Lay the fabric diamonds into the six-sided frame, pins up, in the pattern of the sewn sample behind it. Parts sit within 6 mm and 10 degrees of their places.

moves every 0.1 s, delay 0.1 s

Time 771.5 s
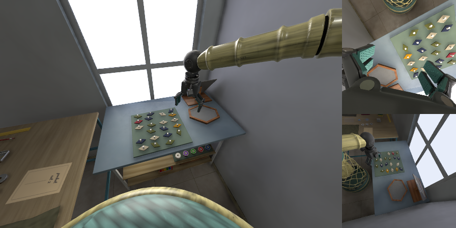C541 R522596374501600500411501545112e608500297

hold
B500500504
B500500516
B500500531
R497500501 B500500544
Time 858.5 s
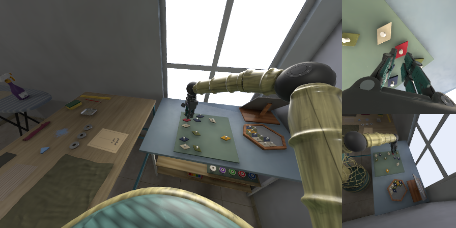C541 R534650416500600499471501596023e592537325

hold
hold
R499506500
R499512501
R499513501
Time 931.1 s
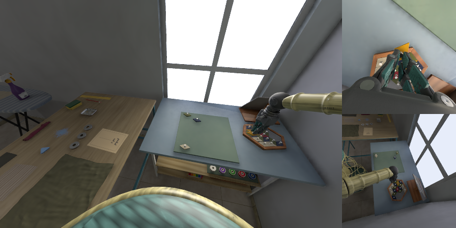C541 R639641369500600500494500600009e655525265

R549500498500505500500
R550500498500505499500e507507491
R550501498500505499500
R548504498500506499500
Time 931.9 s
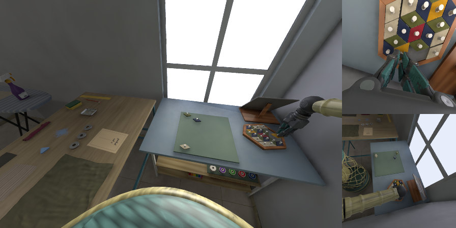C541 R679646366499600500510500600009e663536258

R503509500
R499505500
R499501500
hold
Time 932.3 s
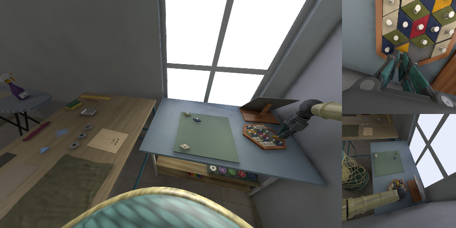C541 R681650366500600500512500599009e663539260

hold
hold
hold
R497499501
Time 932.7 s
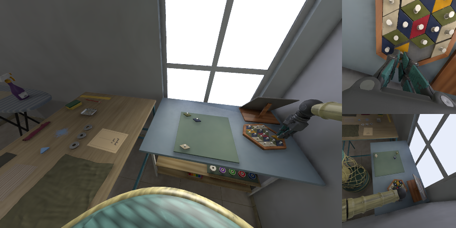C541 R681650366500600500512500599009e663539260

hold
R499499500
hold
hold
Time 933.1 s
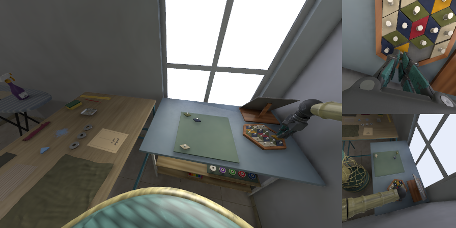C541 R681650367500600500512500599009e663539260

R499503501
R499507501
R500509501
R500509500
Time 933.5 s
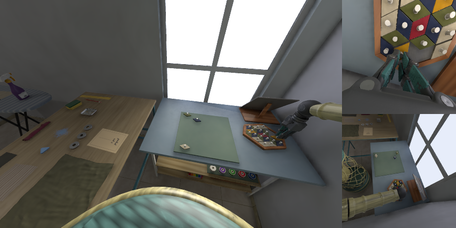C541 R681652367500600500512500599009e663540260

R499507499
R499503498
R499501498
R499500499500500500513
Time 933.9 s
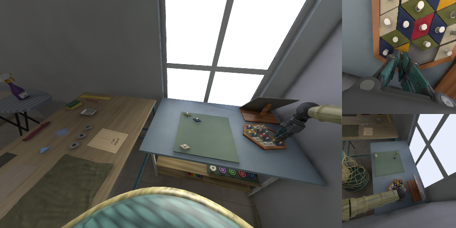C541 R681654366500600500512500599009e663541261

hold
hold
hold
R499498500
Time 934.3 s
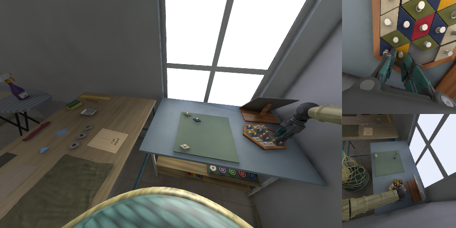C541 R681655366500600500512500599023e664541261

R499493500
R498486501e498491499
R492480503500502500500e496487499
R483477505500504500500e494484501
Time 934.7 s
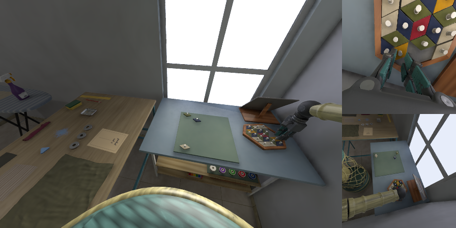C541 R680651367500600500512500599023e663540260

R469481510500506500500
R458487515500507500500
R452494517500507500500
R451498517500506500500
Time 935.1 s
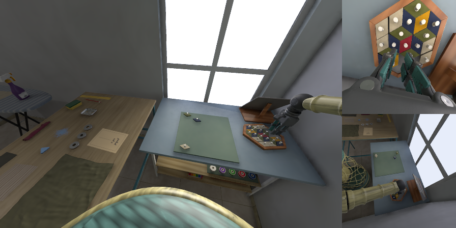C541 R665643372500600500522500598023e659532263

R452499517500506500500e482489523
R452499517500507501500e481489524
R451499517500507501500
R452500517500506500500
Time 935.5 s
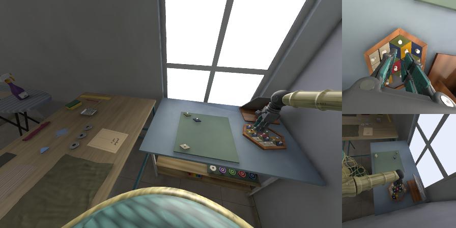C541 R644643379500600500531500595023e652527273

R452500517500506500500
R452500516500507501500
R451499516500507501500e475492525
R452499517500506500500
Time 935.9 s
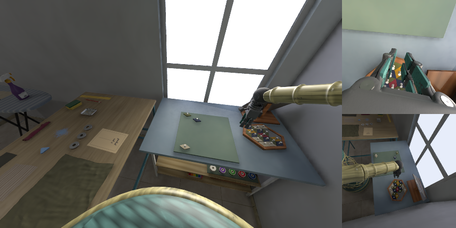C541 R623644387500600500541500591023e643525283

R452499517500507500500
R452500517500507500500
R453499517500506500500
R452499517500506500500e470496523
